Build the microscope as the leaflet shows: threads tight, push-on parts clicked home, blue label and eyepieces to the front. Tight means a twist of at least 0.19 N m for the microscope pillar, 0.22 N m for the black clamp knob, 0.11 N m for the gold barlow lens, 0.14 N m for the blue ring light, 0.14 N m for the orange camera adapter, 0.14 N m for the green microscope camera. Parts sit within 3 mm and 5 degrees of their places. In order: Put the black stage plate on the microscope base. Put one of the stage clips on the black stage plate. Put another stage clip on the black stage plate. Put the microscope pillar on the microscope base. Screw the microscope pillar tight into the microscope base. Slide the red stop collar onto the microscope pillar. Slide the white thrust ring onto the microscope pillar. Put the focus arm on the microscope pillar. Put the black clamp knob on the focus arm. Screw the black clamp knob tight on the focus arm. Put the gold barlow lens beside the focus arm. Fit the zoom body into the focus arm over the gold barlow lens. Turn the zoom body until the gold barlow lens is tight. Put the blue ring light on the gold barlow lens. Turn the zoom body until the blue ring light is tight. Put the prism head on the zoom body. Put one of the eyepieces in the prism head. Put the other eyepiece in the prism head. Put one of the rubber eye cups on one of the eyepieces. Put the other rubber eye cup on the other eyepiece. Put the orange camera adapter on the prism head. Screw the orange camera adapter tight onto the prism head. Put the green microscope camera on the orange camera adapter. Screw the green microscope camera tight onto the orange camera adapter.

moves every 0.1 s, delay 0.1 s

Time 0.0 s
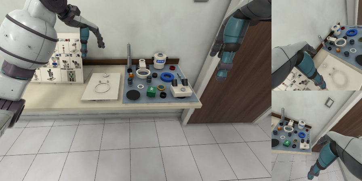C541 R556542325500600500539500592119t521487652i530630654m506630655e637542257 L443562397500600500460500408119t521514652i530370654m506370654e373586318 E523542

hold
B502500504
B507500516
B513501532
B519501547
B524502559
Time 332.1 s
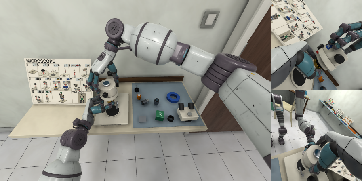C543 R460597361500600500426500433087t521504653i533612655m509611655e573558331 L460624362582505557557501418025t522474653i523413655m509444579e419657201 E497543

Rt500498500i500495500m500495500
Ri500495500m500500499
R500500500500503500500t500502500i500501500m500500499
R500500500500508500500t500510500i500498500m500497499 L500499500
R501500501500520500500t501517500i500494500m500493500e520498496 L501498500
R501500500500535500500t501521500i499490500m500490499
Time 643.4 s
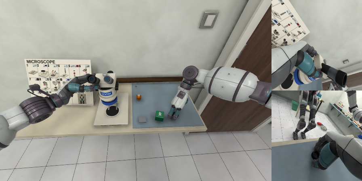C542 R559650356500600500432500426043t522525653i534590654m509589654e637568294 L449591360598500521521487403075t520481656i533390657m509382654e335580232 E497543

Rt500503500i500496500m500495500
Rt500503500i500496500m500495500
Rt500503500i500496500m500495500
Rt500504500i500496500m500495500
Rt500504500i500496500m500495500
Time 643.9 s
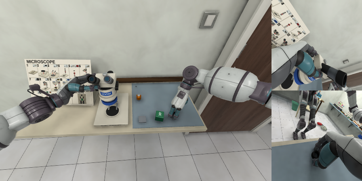C542 R559650356500600500432500426032t522530653i534584654m509582655e637568294 L449591360598500521521487403075t520481656i533390657m509382654e335580232 E497543

Rt500499500i500496500m500499500
Rt500505499i499498500m500498499
Rt501512498i499496499m500495498
Rt501515496i499496498m500494497
Rt500511498m500495498
R500500501t500511498i499494499m499493498
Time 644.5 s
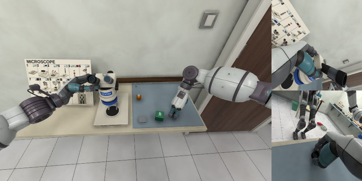C542 R559650356500600500432500426027t522532653i534581655m509579654e637568294 L449591360598500521521487403075t520481656i533390657m509382654e335580232 E497543

R500497501t500511498
R500494500t500512498
R500489500
R500484501t500513497i499494498
R500481501e502490501
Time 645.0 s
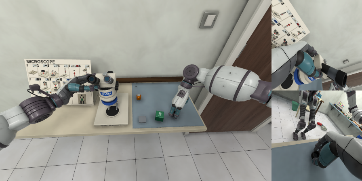C542 R559647356500600500432500426027t522532653i534581655m508578655e638567294 L449591360598500521521487403075t520481656i533390657m509382654e335580232 E497543

R500481500t500514496
R500486500i499493498m500493497
R500493501
R500498501t501514497m500492497
hold
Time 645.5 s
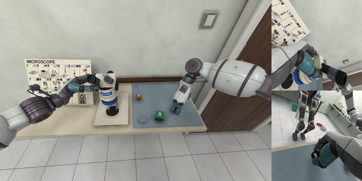C542 R559639357500600500432500426026t522532653i534581654m509578654e639563294 L449591360598500521521487403075t520481656i533390657m509382654e335580232 E497543

Rt501515496
Rt500516496
hold
R499491500i499492498
R499473500
R494460498502499499500e504483500
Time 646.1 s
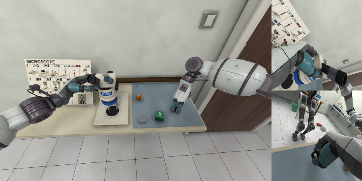C543 R558636356500600500432500426026t522533653i534580654m509578655e639563294 L449591360598500521521487403075t520481656i533390657m509382654e335580232 E497543

R485458494504499499500e504481500
R476460491506499499500e503483500
R470462488508498500500e502487500
R467462487509497500500e500485503
R466463486510498499500
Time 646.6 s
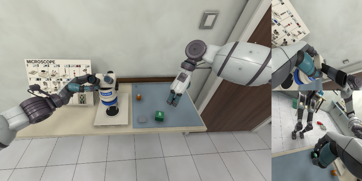C542 R547614352501599512434509425026t522533653i534580654m509578655e641554294 L449591360598500521521487403075t520481656i533390657m509382654e335580232 E497543

R466463487510498500500
R466463487509498500500
R467464487509498500500
R466464487509498500500e488482513
R466464487509498500500e488479513
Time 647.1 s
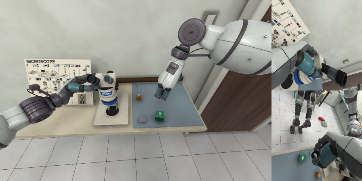C542 R529593345502595530437525426026t522533653i534580654m509578655e638546298 L449591360598500521521487403075t520481656i533390657m509382654e335580232 E497543

R465464487510497500500
R464466487510497499500
R462468487510498499500
R460471488510498500500e474478520
R459475488509498500500e470478521
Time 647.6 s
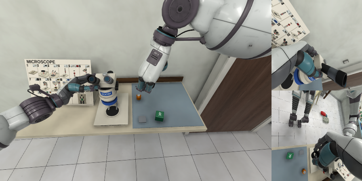C542 R510574339501588548441539430026t522533653i534580654m509578655e628536307 L449591360598500521521487403075t520481656i533390657m509382654e335580232 E497543

R458480489509498500500e469481521
R457485491509497500500e464481521
R456488491510497500500
R455490491510498500500
R455494493509498500500
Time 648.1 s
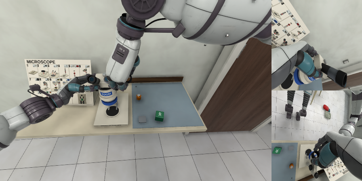C542 R486565334500578563444552435026t522533653i534580654m509578655e609525319 L449591360598500521521487403075t520481656i533390657m509382654e335580232 E497543

R457497497508498500500e457486516
R465504504506499500500
R478511511503499500500
R489515515
R497513514
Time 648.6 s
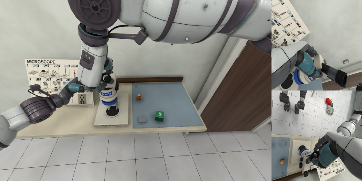C542 R468566335499571571446559440026t522533653i534580654m509578655e590520327 L450591360598500521521487403075t520481656i533390657m509382654e335581233 E497543

R500509509
R501504505
R500502502
R500501501
hold
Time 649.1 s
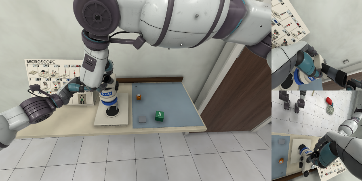C542 R468569338499571571446559440026t522533653i534580654m509578655e589523328 L449591360598500521521487403075t520481656i533390657m509382654e335580232 E497543

hold
R499501502
hold
R499502503
R500502503
hold
R500501501
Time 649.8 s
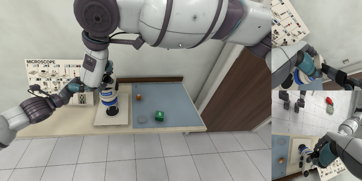C542 R467570339499571571446559440026t522533653i534580654m509578655e589524328 L449591360598500521521487403075t520481656i533390657m509382654e335580232 E497543

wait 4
R499501501
R499502502
R500502502
R500502502
hold
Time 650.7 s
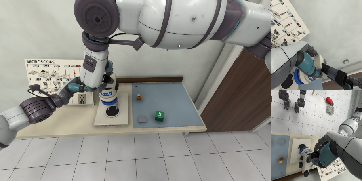C542 R467570340499571571446559440026t522533653i534580654m509578655e589524328 L449591360598500521521487403075t520481656i533390657m509382654e335580232 E497543

R500502502
hold
hold
hold
hold
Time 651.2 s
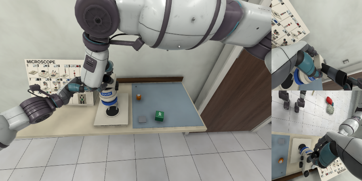C542 R467571340499571571446559440026t521533653i534580654m509578655e589524328 L449591360598500521521487403075t520481656i533390657m509382654e335580233 E497543

R500502502
R501502502
R501502503
hold
hold
R499501501
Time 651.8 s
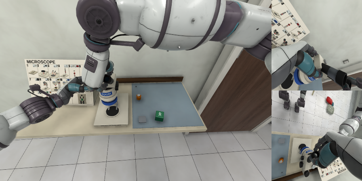C542 R468571341499571571446559440026t521533653i534580654m509578655e589525328 L449591360598500521521487403075t520481656i533390657m509382654e335580232 E497543

hold
hold
hold
R500501501
R500502503
R500503504
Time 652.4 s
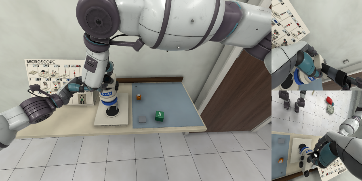C542 R467571341499571571446559440026t521533653i534580654m509578655e589525328 L449591360598500521521487403075t520481656i533390657m509382654e335580232 E497543

R500504504
hold
hold
R500502502
R500500501
R500499500
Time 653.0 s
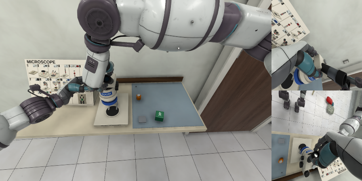C542 R467572341499571571446559440026t521532653i534580654m509578654e589526328 L449591360598500521521487403075t520481656i533390657m509382654e335580233 E497543

R500498499
R500498498
hold
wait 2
R500501502 L499501502
R500503504
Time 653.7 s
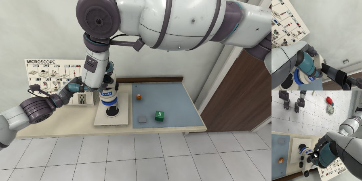C542 R467571340499571571446559440026t521532653i534580654m509578655e589525328 L449591360598500521521487403075t520481656i533390657m509382654e335580232 E497543

R500503504 L500500501
R500502503
R500502502
hold
hold
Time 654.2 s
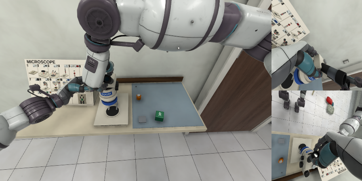C542 R467572341499571571446559440026t521532653i534580654m509578654e589526328 L449591360598500521521487403074t519480656i532389657m509382654e335580232 E497543

Rt501512498i499494499m500494498
Rt500504499i500498499m500498499
Rt500499500i500501500m500501500
hold
Ri500501500m500501500
Rt500499500i500501500m500501500
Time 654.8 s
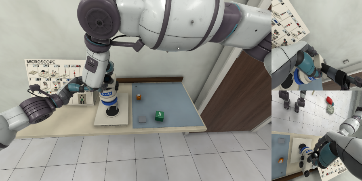C542 R467572341499571571446559440029t521530653i534581654m509579654e589526328 L449591360598500521521487403074t519480656i532389657m509382654e335580232 E497543

Rt500497500i500503500m500503500
Rt500493500i500508500m500510500
Rt500491500i500510500m500513500
Rt500494500
Rt500499500
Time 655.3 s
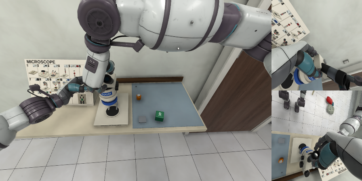C543 R467572341499571571446559440044t521524653i534589654m509589654e589526328 L450591360598500521521487403074t519481656i532390657m509382654e335580232 E497543

Rt500501500m500501500
R500500500
R500497498e500493499
R500493494e499492499
R501487487e500490499
R503482482
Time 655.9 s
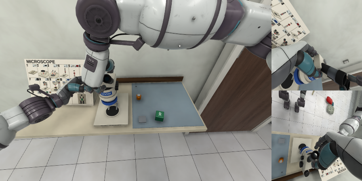C543 R468570340499571571446559440050t521523653i534593654m509594654e589523328 L449591360598500521521487403074t519481656i532389657m509382654e335580232 E497543

R512481483498502501500
R523485486496504502500
R537493495493507502500
R548499502491509503500e547509480
R552505508490510504500e553514476
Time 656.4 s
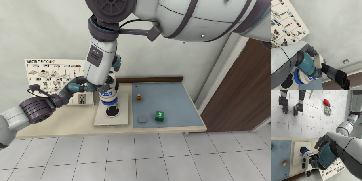C542 R477563332501574567441555440050t521523653i534593654m509594654e598521324 L450591360598500521521487403074t519480656i532389657m509382654e335580232 E497543

R550508511489510504500e549519475
R542517519488511504500e540523478
R533525528488512505500e529523482
R522532534488512504500
R512536536489511504500
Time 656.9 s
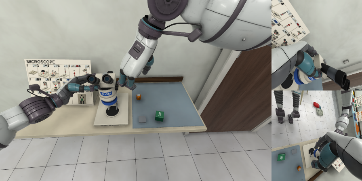C542 R501570340506587550426537444050t521523653i534593654m509594654e622531311 L449591360598500521521487403074t519480656i532389657m509382654e335580232 E497543

R504538538490511504500
R500538539490510504500
R499538538491509504500e491520506
R498538538492509504500e490518506
R498538538492510503500
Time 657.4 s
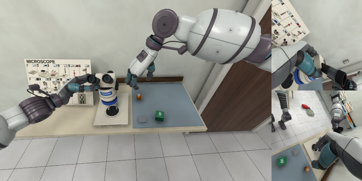C543 R504590359507595529414520454050t521523653i534593654m509594654e621545312 L450591360598500521521487403074t519481656i532390657m509382654e335580232 E497543

R498539538492510503500
R498539538492509504500
R499538538492509504500e482523508
R499538538492509504500e480520509
R498539536492509504500e478520509
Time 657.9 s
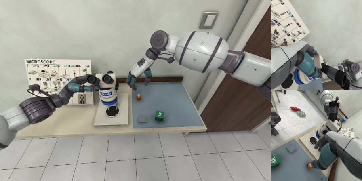C543 R503611378504599511406508467050t521523653i534593654m509594654e612557317 L450591360598500521521487403074t519480656i532389657m509382654e335580232 E497543

R499538529494508503500e480520507
R499536521496505502500e484519504
R499533511499503501500e491515501
R499530504
R499518501
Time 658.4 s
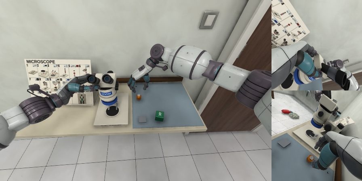C543 R503631391500600499402500479050t521523653i534593654m509594654e603567320 L450591360598500521521487403074t519481656i533390657m509382654e335580232 E497543

R499508500
hold
R500501500
hold
hold
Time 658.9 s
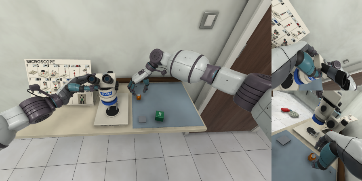C543 R503636391500600500402500479050t521523653i534593654m509594654e602570320 L450591360598500521521487403074t519480656i532389657m509382654e335580232 E497543

R499510500
R499520499
R500526499
R500523500
R500515500
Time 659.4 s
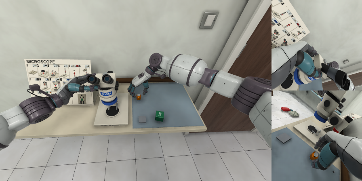C543 R502643391500600500402500479050t521523653i534593654m509594654e601573319 L450591360598500521521487403074t519481656i532390657m509382654e335580232 E497543

R500508500
R500504501e499498501
hold
R500501500
hold
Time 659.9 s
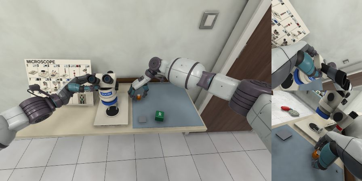C543 R502648391500600500402500479050t521523653i534593654m509594654e600575319 L449591360598500521521487403074t519481656i532390657m509382654e335580232 E497543

hold
hold
R500500501t500503500i500497500m500497500
Rt500505500i500495500m500495500
Rt500505500m500495500
Rt500504500i500495500m500495500
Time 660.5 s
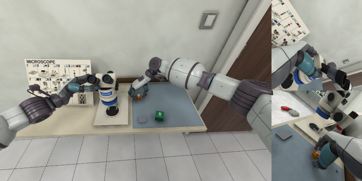C543 R502648391500600500402500479043t521526653i534589654m509590654e600575319 L450591360598500521521487403074t519480656i532389657m509382654e335580232 E497543

Rt500504500i500495500m500495500
Ri500495500m500495500
Rt500504500i500495500m500495500
Rt500504500i500495500m500495500
Rt500504500i499500500m500495500
